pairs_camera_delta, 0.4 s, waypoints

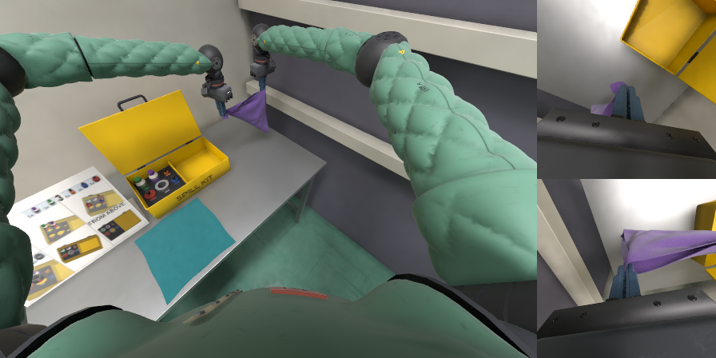R -29 -445 891, -1 61 79, -71 56 -44, 2. L -204 -294 797, 0 61 79, -88 -38 29, 2. Base. Head -5 52. Camera 752, 0 -61 -79

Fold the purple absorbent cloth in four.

R: position x=+0 y=+0 z=+0 rotation rx=+0.0 ry=+0.0 rz=-0.1 grip=+1 | L: position x=+0 y=+0 z=+0 rotation rx=-0.1 ry=+0.0 rz=+0.0 grip=+3 | base forward=+0 left=+0 turn_left=+0.0
